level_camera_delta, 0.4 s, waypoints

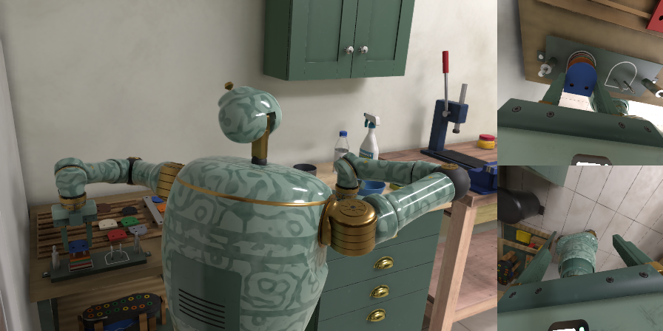R 307 628 1209, 0 100 0, 87 0 -49, 110. L -464 622 1082, 0 100 -1, 91 1 42, 50. Base. Camera 1564, 1 33 94, 100 -2 0

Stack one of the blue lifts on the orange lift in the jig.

R500499499500500500500 L500514500501500500495
